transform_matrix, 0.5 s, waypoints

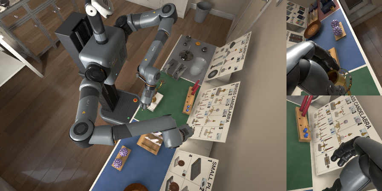R 600 -303 222, 0 0 -100, 71 71 0, 60, tips 16 8 124, 27 85 124, 6 85 125, -13 40 66. L 353 -172 187, -2 7 -100, -4 100 8, 31, tips 17 -23 124, 26 -70 125, 6 -69 125, -14 -43 56. Base. Camera 455 -516 996, -14 43 -89, 95 31 0
right matrix: -0.705 0.709 -0.001 0.600 0.709 0.705 -0.004 -0.303 -0.002 -0.004 -1.000 0.222; gripper: 0.060; thumb: 0.016 0.008 0.124; index: 0.027 0.085 0.124; middle: 0.006 0.085 0.125; ring: -0.013 0.040 0.066
left matrix: -0.999 -0.043 -0.020 0.353 -0.044 0.996 0.075 -0.172 0.016 0.076 -0.997 0.187; gripper: 0.031; thumb: 0.017 -0.023 0.124; index: 0.026 -0.070 0.125; middle: 0.006 -0.069 0.125; ring: -0.014 -0.043 0.056
base: 0.000 0.000 0.000

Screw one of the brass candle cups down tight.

right matrix: -0.705 0.709 -0.001 0.600 0.709 0.705 -0.005 -0.302 -0.003 -0.005 -1.000 0.222
left matrix: -0.606 -0.795 -0.026 0.353 -0.796 0.605 0.029 -0.172 -0.008 0.038 -0.999 0.187; index: 0.025 -0.070 0.125; middle: 0.006 -0.071 0.125; ring: -0.013 -0.041 0.066
